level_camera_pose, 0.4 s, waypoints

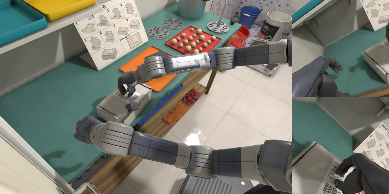R -72 635 559, -4 100 3, -82 -5 56, 10, tips 15 36 123, 24 60 125, 6 61 125, -10 40 65, -21 39 59. L -155 571 316, -4 98 20, 84 14 -53, 62, tips 15 -8 125, 24 -85 126, 6 -86 126, -10 -41 66, -21 -39 60. Base. Camera 1544, 1 76 65, 100 -2 0
R482659390496600503418495556010t500500500i500500500m500500500r500500500l500500500 L461643329496598520584514447062t500500500i500500500m500500500r500500500l500500500 B500500500

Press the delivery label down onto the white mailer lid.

R481657388496600503418495556016t500495501i500502500m500501501r500500501l500500501 L461643329496598519584514447062t500501500m500501500l501501499
